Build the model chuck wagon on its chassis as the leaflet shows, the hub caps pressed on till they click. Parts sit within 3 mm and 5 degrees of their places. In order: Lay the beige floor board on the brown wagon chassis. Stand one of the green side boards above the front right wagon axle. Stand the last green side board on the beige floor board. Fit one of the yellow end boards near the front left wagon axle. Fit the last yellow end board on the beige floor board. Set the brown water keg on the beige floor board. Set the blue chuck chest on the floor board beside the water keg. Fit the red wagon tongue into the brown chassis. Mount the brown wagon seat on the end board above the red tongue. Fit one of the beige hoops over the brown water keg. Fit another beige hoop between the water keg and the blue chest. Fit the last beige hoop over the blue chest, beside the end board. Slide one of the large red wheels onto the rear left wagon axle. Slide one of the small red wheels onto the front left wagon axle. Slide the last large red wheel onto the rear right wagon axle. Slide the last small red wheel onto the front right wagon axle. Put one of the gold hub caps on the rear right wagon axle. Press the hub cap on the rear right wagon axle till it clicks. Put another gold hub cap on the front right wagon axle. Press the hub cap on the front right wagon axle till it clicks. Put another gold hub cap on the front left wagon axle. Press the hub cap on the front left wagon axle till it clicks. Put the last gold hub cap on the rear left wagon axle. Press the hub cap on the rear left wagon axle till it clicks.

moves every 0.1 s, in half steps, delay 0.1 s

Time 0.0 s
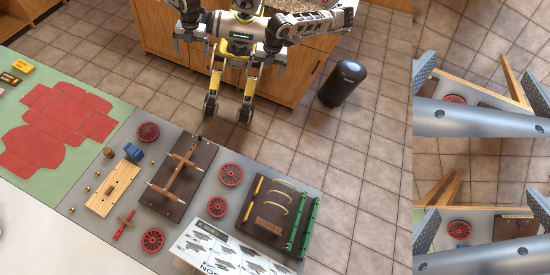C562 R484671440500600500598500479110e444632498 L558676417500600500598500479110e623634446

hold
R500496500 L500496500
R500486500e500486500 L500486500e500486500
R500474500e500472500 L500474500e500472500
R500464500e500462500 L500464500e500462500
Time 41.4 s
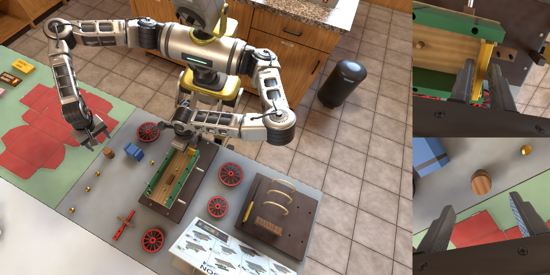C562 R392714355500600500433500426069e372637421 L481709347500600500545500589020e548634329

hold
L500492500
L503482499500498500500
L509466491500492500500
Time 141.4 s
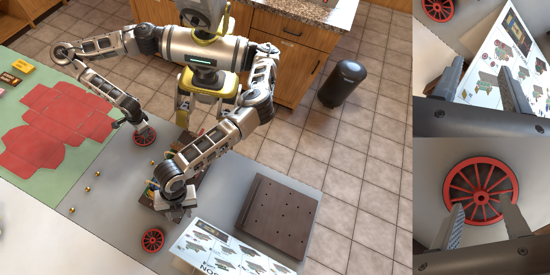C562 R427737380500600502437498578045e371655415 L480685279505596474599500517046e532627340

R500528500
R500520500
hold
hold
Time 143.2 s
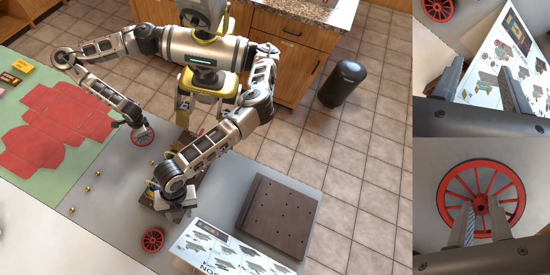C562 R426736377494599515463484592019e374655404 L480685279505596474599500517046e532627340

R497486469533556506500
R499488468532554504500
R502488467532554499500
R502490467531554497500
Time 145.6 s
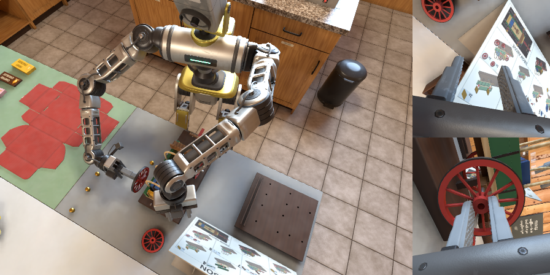C562 R435723320590501456501400500019e384685405 L480685279505596474599500517046e532627340

hold
hold
R502500501
hold
hold
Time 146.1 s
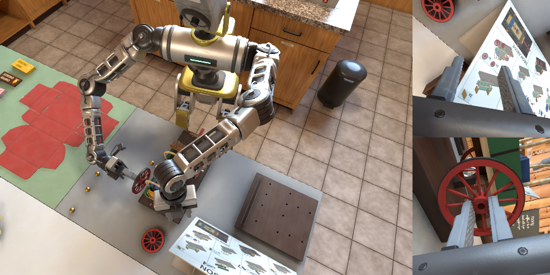C562 R436724319589500455500400500019e384684405 L480685278505596474599500517046e532627340

hold
R503498499500502500500
R505498498
R506500497
R510502494
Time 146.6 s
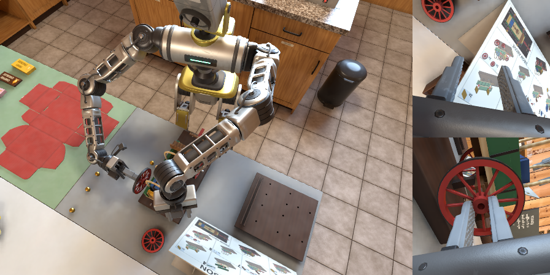C562 R437723319589500454500400500019e384684405 L480685279505596474599500517046e532627340

R510500494
R510500494
R510500494
R509500496
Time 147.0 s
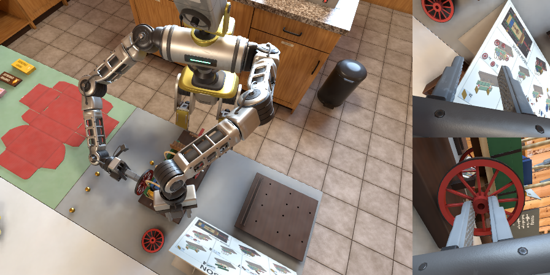C562 R439723318589500454500400500019e385685404 L480685279505596474599500517046e532627340

R509500496
R512500495
R512500495
R510500494
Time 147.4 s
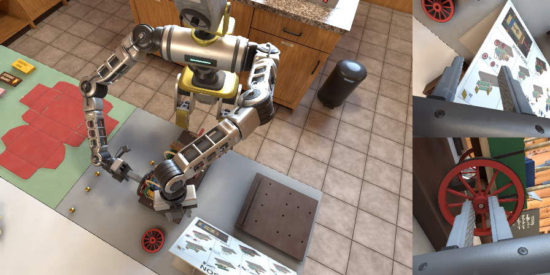C562 R441723317589500454500400500019e385685403 L480685278505596474599500517046e532627340

R509498496
R509500496
R510500494
R507500495
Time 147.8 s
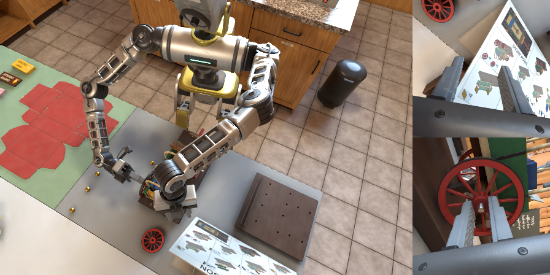C562 R443723316589500454500400500019e386686402 L480685279505596474599500517046e532627340

hold
hold
R502500501500500500515
hold
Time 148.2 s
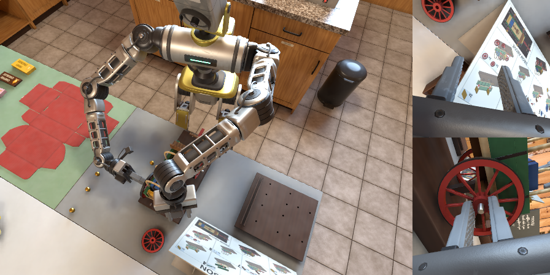C562 R444723315589500454500400500034e386686402 L480685279505596474599500517046e532627340

R500500500
hold
R495500502
R488500505
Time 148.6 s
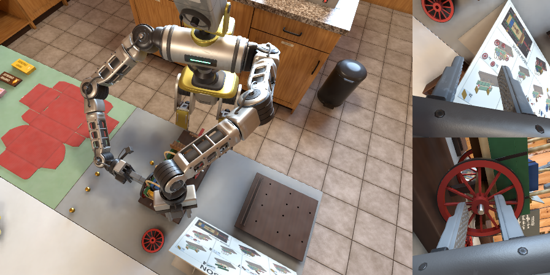C562 R444723316589500454500400500034e386686402 L480685278505596474599500517046e532627340

R476502507501498507500
R461506509501494519500
R451508503502486533500
R447512494504480548500
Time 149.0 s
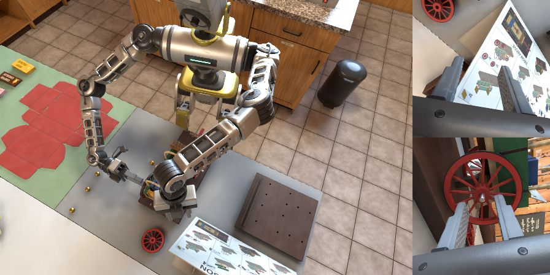C562 R436724317590513459514401499034e383681401 L480685279505596474599500517046e532627340

R443514483502478556503
R443516476499478561500
R443514471498478563500
R442512469496478562500
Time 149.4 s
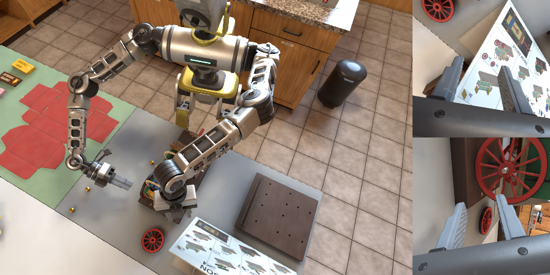C562 R423728312581552473555417506037e384669392 L480685279505596474599500517046e532627340

R438512467492478561500
R438510464488478560500
R440508463486478559500
R441508461484476559500
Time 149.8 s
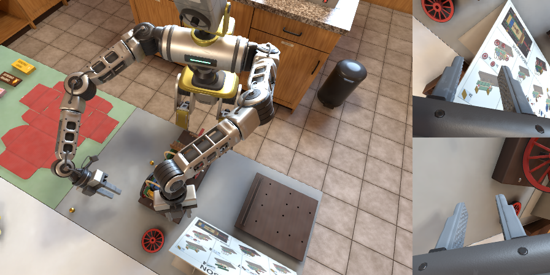C562 R410730304554582479584451524037e389661383 L480685278505596474599500517046e532627340

R441508459482478558500
R443506458479480555500
R453502465482482545500
R468500476486488531500
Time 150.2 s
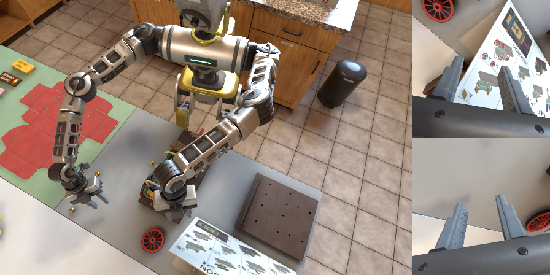C562 R397731295522594472590491542037e392656378 L480685278505596474599500517046e532627340

R483500486491494516500
R493500496497498505500
hold
R500500500500500500500
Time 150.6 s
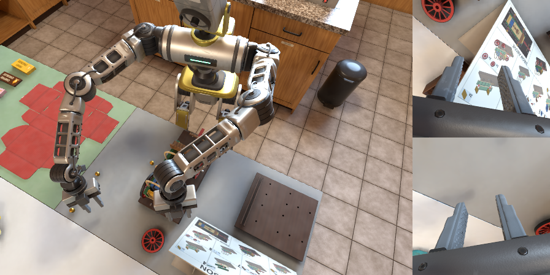C562 R395731293516594469589500545037e393655378 L480685279505596474599500517046e532627340

hold
B500500504
B500500516
B500500533
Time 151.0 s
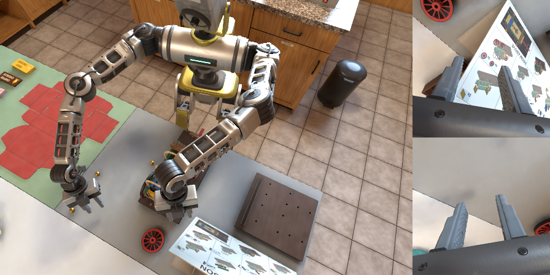C562 R398731291516594470588500547037e394655376 L483685278505596474598500519046e534627341

R505500498 L503500499 B500500548
L504500500 B500500559
R503500499 B500500565
R501500498 L503500499 B500500565
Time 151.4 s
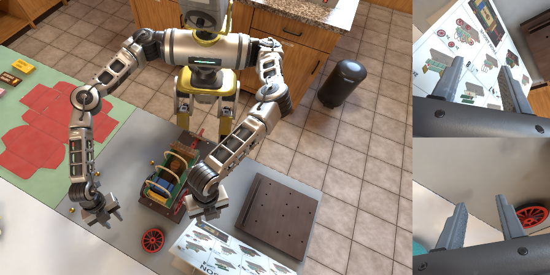C562 R424731276521594473579500562037e405655358 L510685278509596475593500536046e550627348

B500500561
B500500552
R497500501 L497500501 B500500539
B500500523
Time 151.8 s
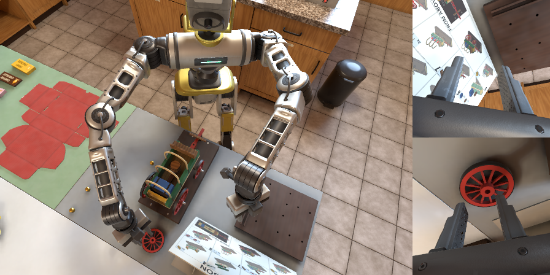C562 R451731266525594477568500573037e419655344 L536685281513597477587500550046e563627357

R496500500 L496500500
R496500500 L496500500
R497500501
hold
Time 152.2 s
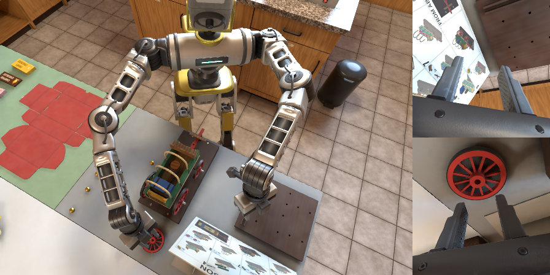C562 R452731265526594477567500574037e419655343 L537685282513597478586500551046e563627358

hold
hold
hold
R497500501
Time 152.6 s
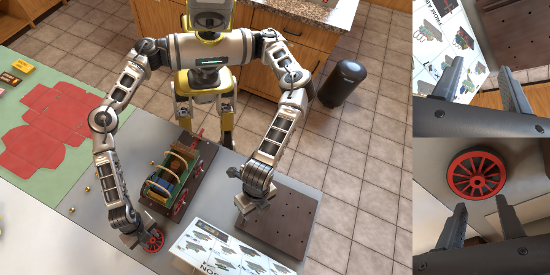C562 R452731265526594477567500574037e419655343 L537685282514596478586500551046e563627358

hold
R497500501
hold
hold
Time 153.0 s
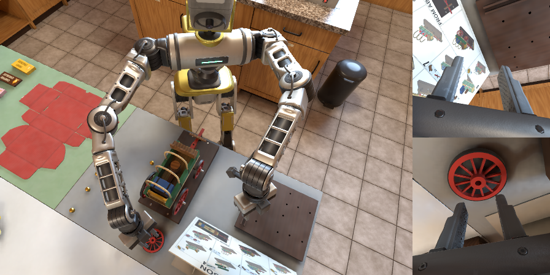C562 R452731265526594477567500574037e419655343 L537685282514596477586500551046e563627358

hold
hold
R500510500
R500522500
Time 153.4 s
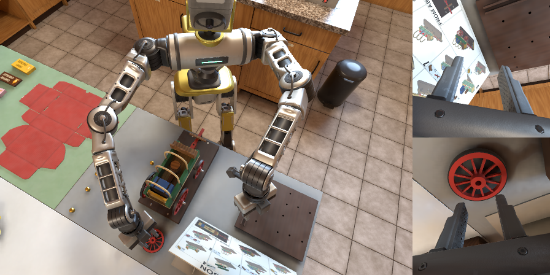C562 R452732265526594477567500574037e419656343 L537685282514596477586500551046e563627358

R500536500
R500544500
R500538500
R500526500
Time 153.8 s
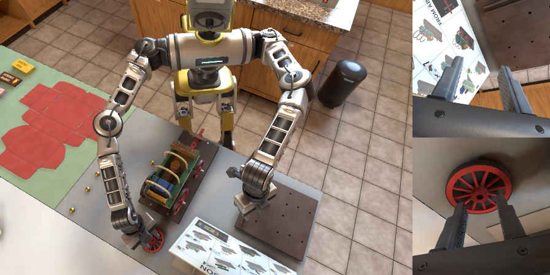C562 R452740265526594477567500574037e422661343 L537685282514596478586500551046e563627358

hold
R500502500
hold
hold
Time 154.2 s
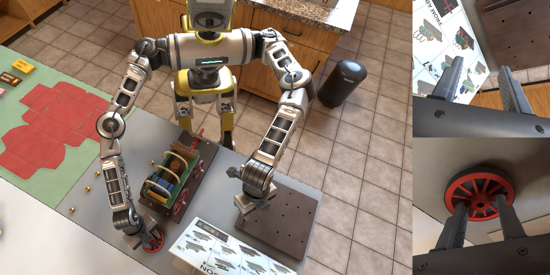C562 R452741265526594477567500574037e423662343 L537685282514596477586500551046e563627358

R500500500
hold
hold
R500500500500500500474
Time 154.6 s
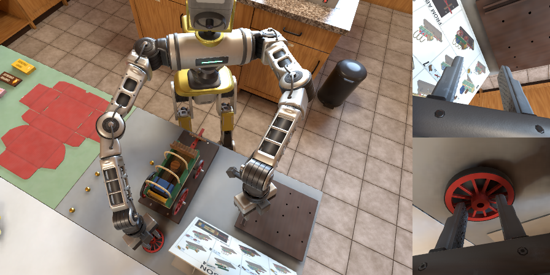C562 R452741265526594477567500574037e423662343 L537685282514596477586500551046e563627358

hold
hold
hold
R500496500
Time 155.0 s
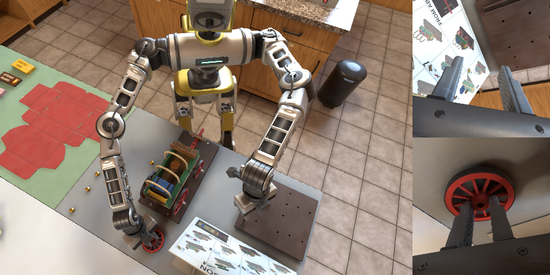C562 R452741265526594477567500574021e423662343 L537685282514596477586500551046e563627358

R500486500
R495472502495492497500
R485458508484478491500
R471448516478462486500
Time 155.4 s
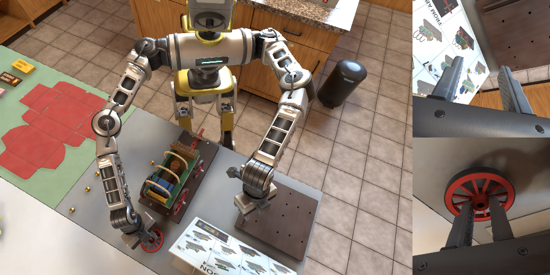C562 R450736266530592474561502579021e416659345 L537685282513597478586500551046e563627358

R460442524476452482500
R452448533475446484500
R447456544474444486500
R444464554469446486500
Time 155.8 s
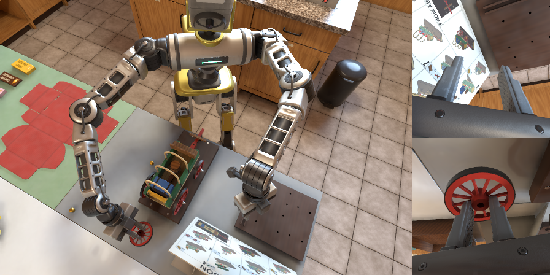C562 R440724273551582474527514595021e399658356 L537685282513597478586500551046e563627358

R443470558465448485500
R447476564460452485500
R453480570457458483500
R460486574455464482500
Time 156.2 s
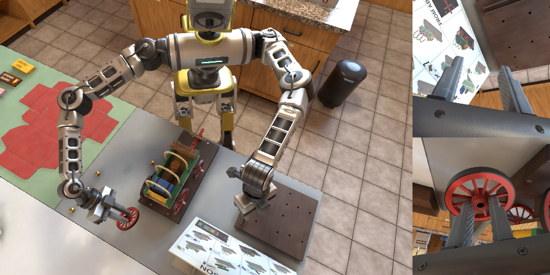C562 R428718287570566473497541591021e386661371 L537685282513597478586500551046e563627358

R466490575453468481500
R472492576453472481500
R480496578453476481500
R488500580453478481500
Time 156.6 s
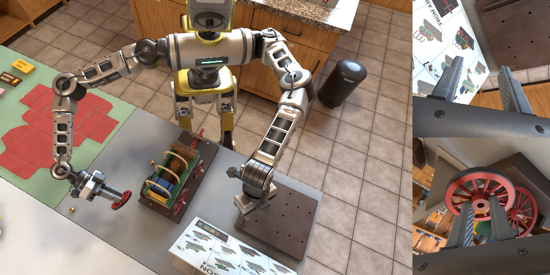C562 R422717304584545470487571570021e378660386 L537685282513597478586500551046e563627358

R495502581452480483500
R501502578453480486500
R508504573457482488500
R516508570459482491500
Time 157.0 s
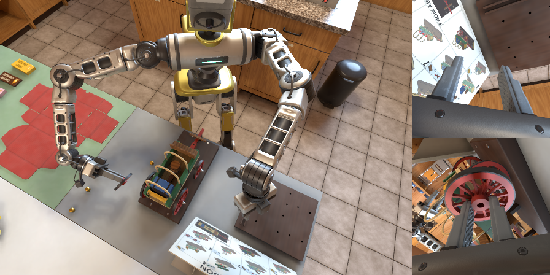C562 R421717321592524470489591540021e375658393 L537685282513597478586500551046e563627358

R524510570460484494500
R534512571456482497500
R545516577451480503500
R560522578446478507500
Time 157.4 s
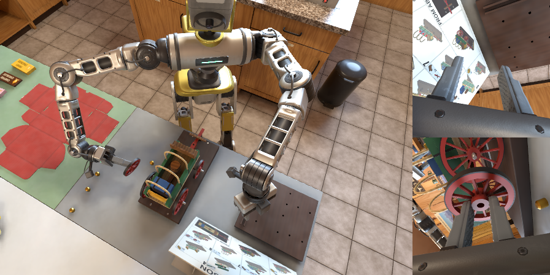C562 R429720338596513477488599506021e375657396 L537685282514596478586500551046e563627358

R576526578443478512500
R584528571444482515500
R587526558447486519500
R571520536460490515500
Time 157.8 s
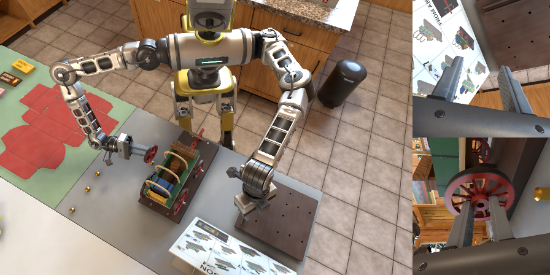C562 R446726353598516484480591463021e374657397 L537685282514596478586500551046e563627358

R542508511482496508500
R518502496
hold
hold
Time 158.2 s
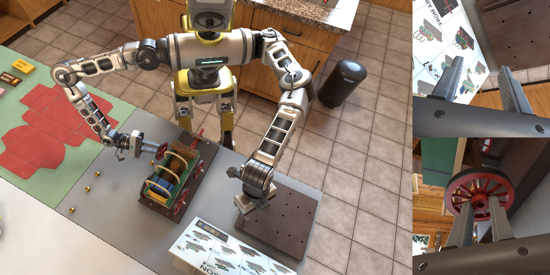C562 R452727354597518485477587455021e375658397 L537685282514596477586500551046e563627358

hold
hold
hold
hold
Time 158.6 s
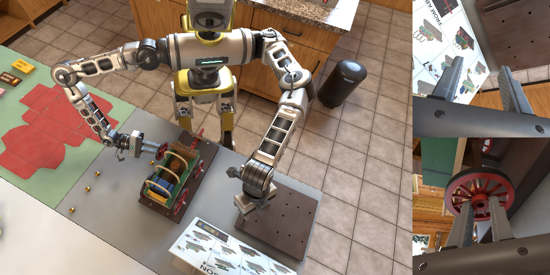C562 R452727354597518485477587455021e375658397 L537685282514596477586500551046e563627358

R497502501
hold
R500500500
hold
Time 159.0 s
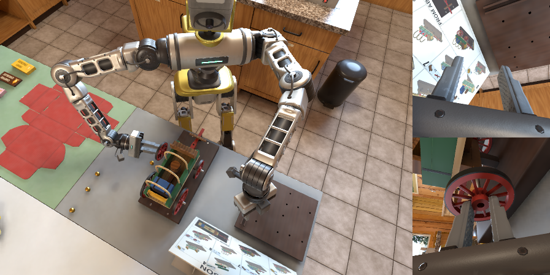C562 R452727354597518485477587456021e375658397 L537685282514596477586500551046e563627358

hold
hold
hold
hold
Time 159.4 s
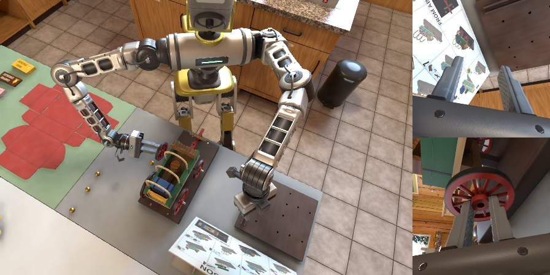C562 R452727354597518485477587456021e375658397 L537685282514596477586500551046e563627358

hold
R503500499
R508498498498498499500
R509498496
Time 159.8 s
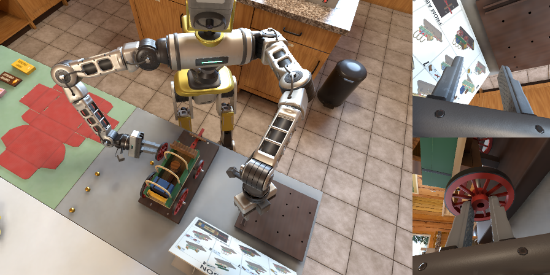C562 R453727354597517485478586455021e375659396 L537685282514596477586500551046e563627358

R509500496
R509500496
R509500496
R509500496
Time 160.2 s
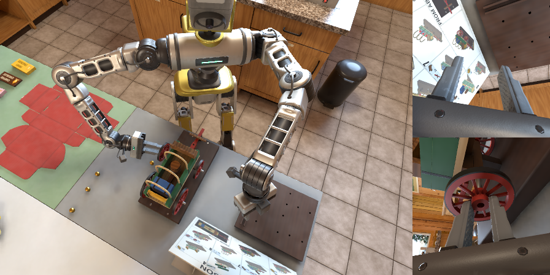C562 R455727353597517485478586455021e375660396 L537685282514596477586500551046e563627358

R510500494
R510500494
R509500496
R509498496
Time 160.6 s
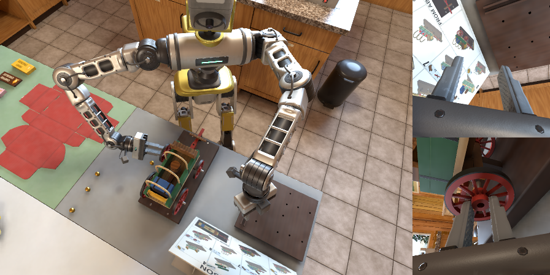C562 R457727352597517485478586455021e375661395 L537685282514596477586500551046e563627358

R509500496
R510500494
R510500494
R509500496
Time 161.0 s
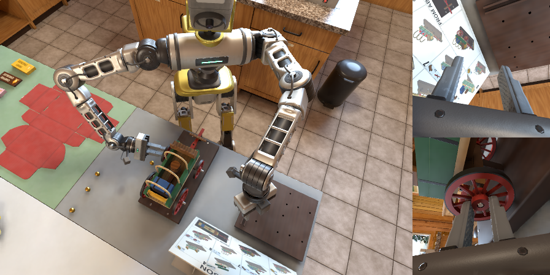C562 R459727351597517486478586455021e376662394 L537685282514596477586500551046e563627358

R507500495
R507500495e503502490
R509500496
hold
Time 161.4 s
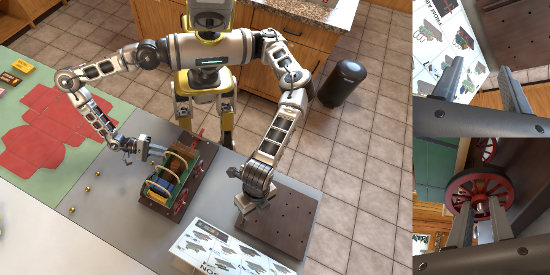C562 R461727350597517485478586454021e376663393 L537685282514596478586500551046e563627358

hold
hold
hold
R502500501
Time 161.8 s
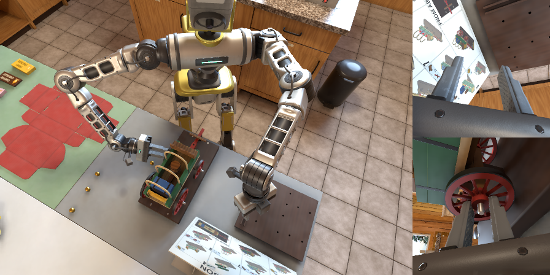C562 R461727350597517485478586455021e376663393 L537685282514596477586500551046e563627358

hold
hold
R503500499500500500513
hold
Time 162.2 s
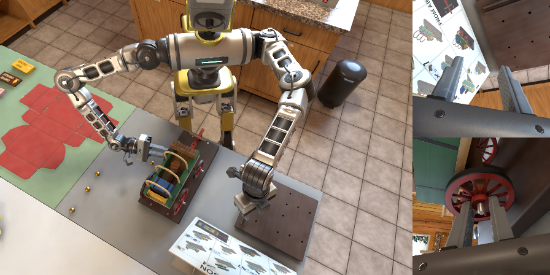C562 R461727350597517485478586455033e376663393 L537685282514596477586500551046e563627358

hold
hold
R499500502
R494500503
